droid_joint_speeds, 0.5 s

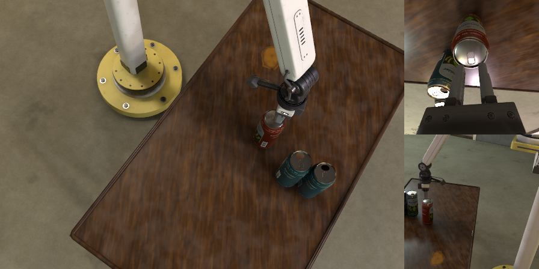R joints -4 98 52 0 29 -23, 611 34 612, 0 0 -100, -45 89 0, 19. Camera 739 -421 1539, -23 27 -94, 69 73 4

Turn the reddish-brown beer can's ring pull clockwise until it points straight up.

[0.00, 0.16, -0.24, 0.00, 0.08, 0.00, 0.71]
